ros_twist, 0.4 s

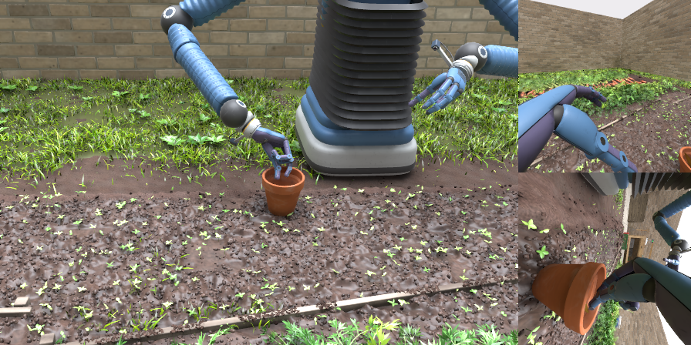R 600 -379 209, 69 21 -69, -25 97 5, 4, tips 17 28 144, 15 58 143, 6 35 80, -9 32 70. L 680 -17 453, 12 -75 -65, -96 7 -25, 116, tips 15 27 139, 24 -111 142, 6 -111 143, -9 -31 70. Camera 1914 -560 896, -89 8 -46, 8 100 2

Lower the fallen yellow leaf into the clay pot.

right_twist: {linear: {x: -0.042, y: -0.032, z: 0.166}, angular: {x: 0.03, y: -0.10, z: -0.01}}
right_gripper: {position: 0.019}
right_thumb: {thumb_x: 0.001, thumb_y: -0.035, thumb_z: -0.002}
right_index: {index_x: -0.001, index_y: 0.035, index_z: -0.002}
right_middle: {middle_x: -0.003, middle_y: 0.002, middle_z: 0.003}
right_ring: {ring_x: 0.000, ring_y: 0.000, ring_z: 0.000}
left_twist: {linear: {x: 0.000, y: 0.000, z: 0.000}, angular: {x: 0.00, y: 0.00, z: 0.00}}
left_gripper: {position: 0.116}
left_thumb: {thumb_x: 0.000, thumb_y: 0.000, thumb_z: 0.000}
left_index: {index_x: 0.000, index_y: 0.000, index_z: 0.000}
left_middle: {middle_x: 0.000, middle_y: 0.000, middle_z: 0.000}
left_ring: {ring_x: 0.000, ring_y: 0.000, ring_z: 0.000}
